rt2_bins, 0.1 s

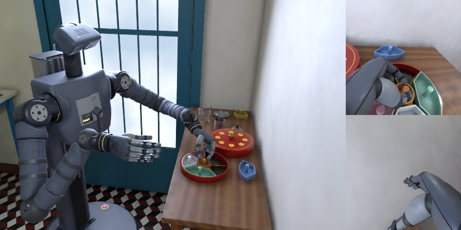R 535 -114 300, 66 74 -12, 74 -62 25, 96, tips 15 -12 123, 21 106 124, 4 106 125, -13 107 122, -28 104 102. L 553 240 60, 30 -71 -64, -92 -39 0, 10, tips 16 -28 124, 16 -61 126, 6 -45 63, -10 -43 56, -21 -39 53. Camera 1035 -767 786, -49 76 -43, 83 55 1

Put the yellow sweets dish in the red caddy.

0 128 128 128 128 128 128 0 128 128 128 128 128 128 128 128 128 128 128 128 128 128 128 127 134 137 128 128 133 195 128 128 128 128 127 128 128 128 129 128 129 130 128 128 128
